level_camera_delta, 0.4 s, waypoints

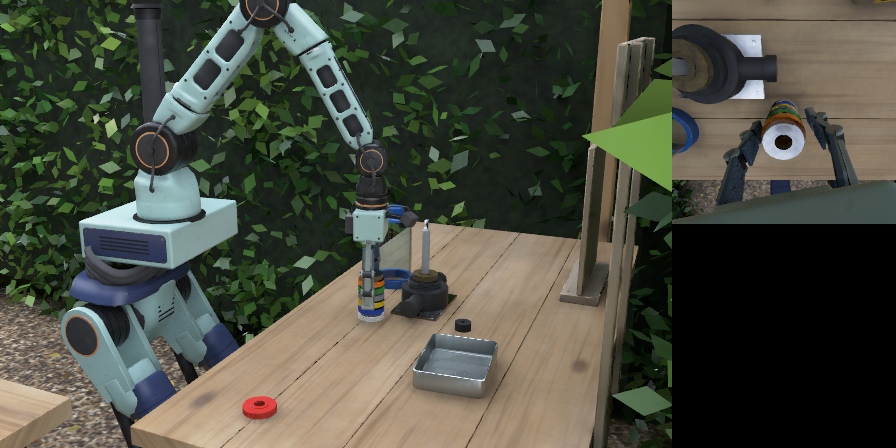R 66 529 1390, -1 100 0, -18 0 -98, 72. Base. Camera 1344, 0 26 96, 100 1 0

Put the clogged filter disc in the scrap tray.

R518393509500500500500 B500500500
